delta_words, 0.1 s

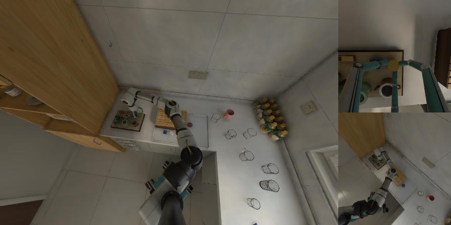R -308 997 571, 7 99 8, 78 -1 -63, 29, tips 0 -26 199, 17 10 199, -15 10 199. Base. Head -46 59. Camera 1075, 0 86 51, 100 0 0

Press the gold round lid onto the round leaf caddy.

R down 11 close 15t500524492i471480485m530482486 B500500500
